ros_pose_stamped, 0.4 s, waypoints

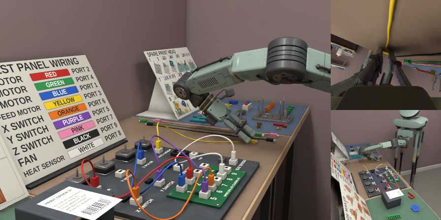R 560 -212 874, -69 39 -61, -24 -92 -32, 15. Base. Camera 1065 800 1199, -23 -95 -22, -97 23 0
pose: {position: {x: 0.5598, y: -0.2125, z: 0.8738}, orientation: {x: -0.895, y: 0.047, z: 0.398, w: 0.197}}
gripper: {position: 0.0153}
base: {forward: 0.0000, left: 0.0000, turn_left: 0.000}

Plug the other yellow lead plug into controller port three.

pose: {position: {x: 0.5603, y: -0.2039, z: 0.9271}, orientation: {x: -0.973, y: 0.054, z: 0.201, w: 0.097}}
gripper: {position: 0.0073}
